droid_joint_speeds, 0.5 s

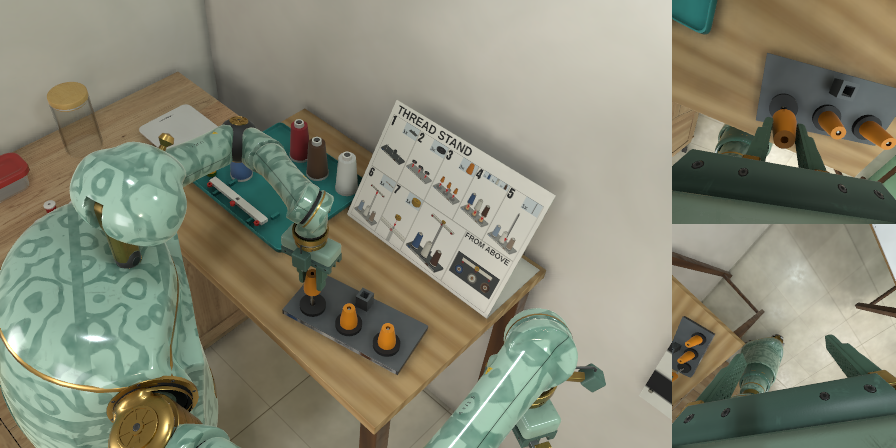R joints 119 50 -88 77 -136 143 153, 530 -355 325, 0 0 -100, 0 -100 0, 110. L joints 78 42 -74 124 122 -123 -16, 389 151 103, -1 -1 -100, 66 -75 1, 31. Torso joints 309. Base. Camera 168 -726 1236, 20 65 -73, 96 -29 0

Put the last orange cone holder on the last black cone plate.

[0.00, 0.00, 0.00, 0.00, 0.00, 0.00, 0.00, 0.00, -0.26, -0.01, 0.03, -0.05, -0.28, 0.06, -0.12, 1.00, 0.001, 0.000, 0.000, 0.000]
